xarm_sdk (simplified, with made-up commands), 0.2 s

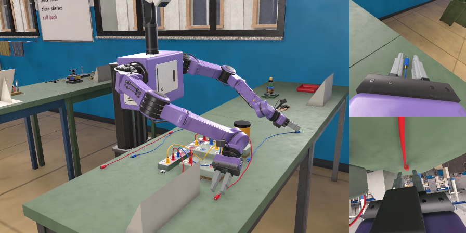R 562 -393 34, -2 -80 -60, 100 -2 0, 26. L 672 395 33, 75 43 -50, 50 -87 0, 26. Base. Camera 958 -1341 605, -49 82 -29, 86 50 -3
right.set_servo_cartesian([561.8, -393.2, 34.1, 179.8, 53.5, 88.6])
right.set_gripper_position(236)
left.set_servo_cartesian([672.1, 395.0, 33.5, -179.7, -60.1, 29.6])
left.set_gripper_position(236)
base.move(0.0, 0.0, 0.0)

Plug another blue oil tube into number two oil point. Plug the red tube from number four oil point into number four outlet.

right.set_servo_cartesian([561.9, -393.2, 22.0, 179.6, 53.1, 88.6])
left.set_servo_cartesian([672.3, 395.1, 21.3, -179.6, -60.0, 29.6])
